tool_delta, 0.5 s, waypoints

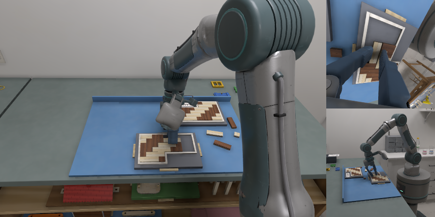R 54 555 540, 2 94 -34, 5 -34 -94, 21. Base. Camera 597, 2 61 79, 100 -4 0

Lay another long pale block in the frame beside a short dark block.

R499496483 B500500500
